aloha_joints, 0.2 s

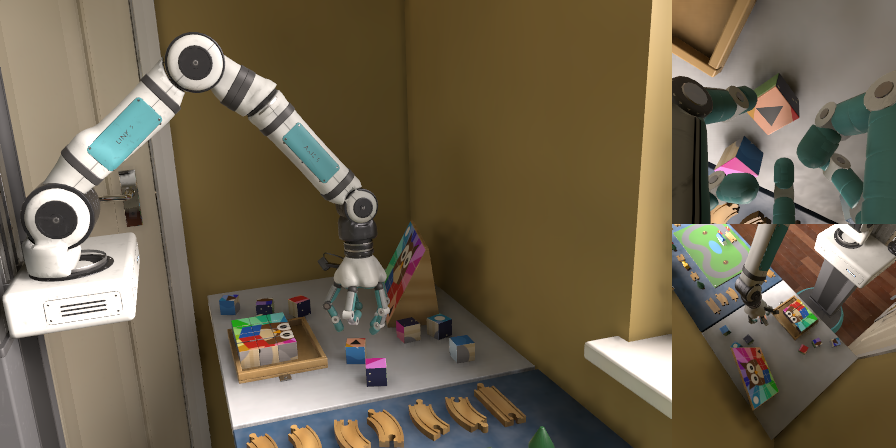R joints 2 41 101 -6 40 23, 598 -32 77, -2 -7 -100, 94 -34 0, 51, tips 0 -47 146, 26 -8 108, 16 22 147, -16 22 147, -25 -8 108. Torso joints 632. Base. Camera 258 -1185 631, 24 93 -27, 96 -26 -6
[0.027, 0.711, 1.759, -0.109, 0.693, 0.404, 0.32, 0.000, -0.047, 0.146, 0.026, -0.008, 0.108, 0.016, 0.022, 0.147, -0.016, 0.022, 0.147, -0.025, -0.008, 0.108, 0.632, 0.000, 0.000, 0.000]

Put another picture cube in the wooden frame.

[0.066, 0.694, 1.774, -0.005, 0.674, 0.285, 0.32, 0.000, -0.047, 0.146, 0.026, -0.008, 0.108, 0.016, 0.023, 0.147, -0.016, 0.023, 0.147, -0.025, -0.008, 0.108, 0.632, 0.000, 0.000, 0.000]
